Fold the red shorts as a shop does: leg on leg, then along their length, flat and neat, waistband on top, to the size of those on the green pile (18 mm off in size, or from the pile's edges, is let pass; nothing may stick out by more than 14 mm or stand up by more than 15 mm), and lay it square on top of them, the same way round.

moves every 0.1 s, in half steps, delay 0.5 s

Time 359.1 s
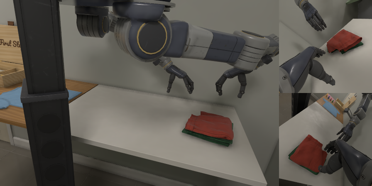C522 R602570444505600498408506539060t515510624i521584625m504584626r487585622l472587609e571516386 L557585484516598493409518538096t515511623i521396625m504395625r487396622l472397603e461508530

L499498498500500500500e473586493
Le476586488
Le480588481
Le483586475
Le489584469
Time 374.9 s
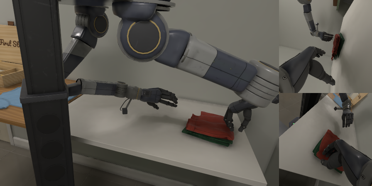C522 R603597419510599496409511539015t515532625i521562626m504562625r488562622l472564609e572532361 L538599464575556534436549559096t515511623i521396625m504395625r487396622l472397603e422568421

R498488500t500484500i500516500m500514500r500513500l500515500 L498492500495500505500t500515492i500483489m500484491r500486492l499484487
R498482500t500477500i500523500m500520500r500520500l499522500 L500488502494500509500t501521487i500478485m500477484r500478485l498481484
R498480501t500474499i500526500m500523500r500524500l500520499 L500484502493500511500t499517488r500485489
R497478503t501476500i500526500m500526501r500523501l500523494 L500482502491498510500t500511490i500490491m500490492
R497476503501500502500t501479498i499518499m500523499r500523499l501515494 L499482504491498512500r500495496l499496495
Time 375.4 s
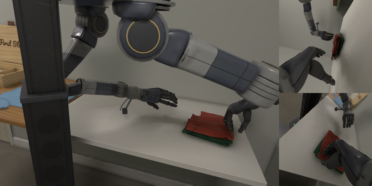C522 R603597418509599496409510539015t515532625i521562625m504562625r488563622l472565609e572531360 L538599464575556534436549559096t515511623i521395625m504395625r487395622l472397603e422568421

R497474503t500487498m500515499r500515499 L501480506490500514500l499497496
R497472503i500504499l500506497 L501480506488500514500
R497470505 L500478508488498516500
R496468507 L500478508488498518500
R496468509500500502500 L502478511488500518500
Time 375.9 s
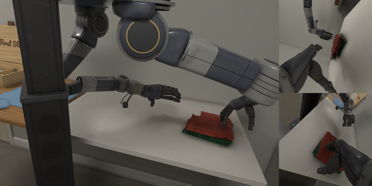C522 R603592418509599496409510539086t515497625i522600626m504596626r488595623l472597606e572529359 L538595464570565531432547555096t515536607i521372608m503370608r487372607l470378587e422569423

R495468511 L501478515486500517500
R495470513 L502478517486498517500
R494470515502498500500 L502478517486498517500
R494468517e503480511 L502480519486500517500
R494468517501500502500 L501480521488500518500
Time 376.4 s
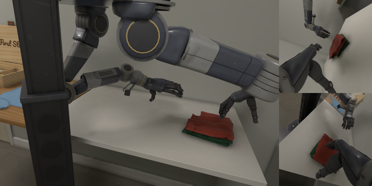C522 R602584420508600497408509539096t515488623i521606624m504606625r488607622l472604603e573527359 L538590466559577524424542550096t515536606i521370607m503370608r487370605l470377585e427573426

R494472517 L503480521487500519500
R493472519 L503482521487498519500
R491474518 L503484523488498518500
R491474520 L503484523488500516500
R493476521 L503484523488500514500
